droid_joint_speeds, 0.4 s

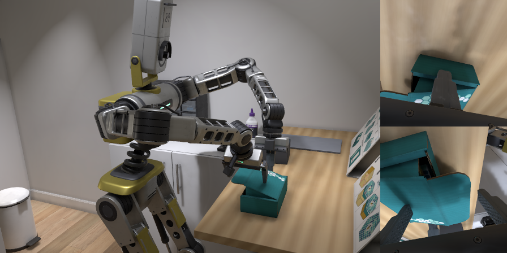R joints 104 36 -113 104 -63 48 -36, 422 -35 953, -3 50 -87, -100 -2 2, 109. L joints 110 27 -124 93 -64 55 -36, 470 87 928, 1 -22 -97, 100 2 0, 0. Torso joints 405. Base. Camera 715 -1044 1450, -42 86 -29, 90 43 -4

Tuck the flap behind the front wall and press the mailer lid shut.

[0.00, -0.02, 0.00, -0.04, -0.01, 0.01, -0.01, 0.01, 0.00, 0.00, 0.00, 0.00, 0.00, 0.00, 0.00, 1.00, 0.000, 0.000, 0.000, 0.000]
